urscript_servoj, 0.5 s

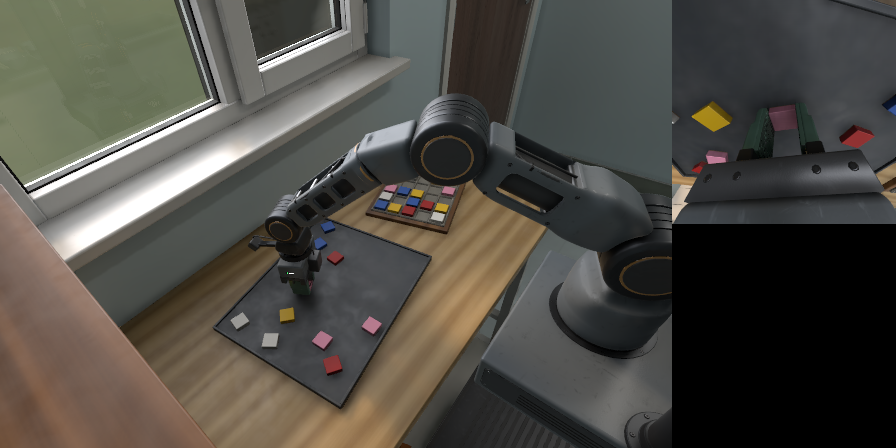R joints -24 56 75 0 49 -7, 568 224 27, -1 0 -100, 50 -87 0, 30. Torso joints 479. Base. Camera 106 545 689, 54 -51 -67, -75 -66 -9
servoj([-0.4143, 0.9753, 1.3119, 0.0043, 0.8602, -0.1138])
rq_move(174)
set_torso([0.479])
set_base([0.000, 0.000, 0.0000])

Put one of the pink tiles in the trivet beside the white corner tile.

servoj([-0.4051, 0.9154, 1.3432, 0.0040, 0.8892, -0.1141])
rq_move(189)
set_base([0.000, 0.000, -0.0005])
